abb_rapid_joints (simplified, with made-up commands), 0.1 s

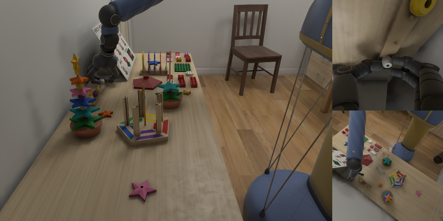R joints 85 12 -114 53 -65 -17 113, 1059 -182 759, 34 -31 -89, 89 40 21, 16, tips 0 -22 158, 15 17 160, -15 16 159. Torso joints 707. Camera 651 960 1245, 6 -87 -49, -100 -7 0
MoveAbsJ [85.0,11.6,-114.1,52.9,-65.1,-17.2,113.4], v10, fine, tool0;
g_MoveTo 15.8;
Set_thumb [0.0,-21.6,158.2];
Set_index [15.2,17.3,159.9];
Set_middle [-15.2,16.2,159.0];
Set_torso [707.5];

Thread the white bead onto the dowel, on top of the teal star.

MoveAbsJ [85.1,11.6,-114.0,53.1,-65.3,-17.3,113.5], v10, fine, tool0;
g_MoveTo 11.9;
Set_thumb [0.0,-19.0,157.5];
Set_index [15.2,15.7,159.1];
Set_middle [-15.2,15.9,158.7];
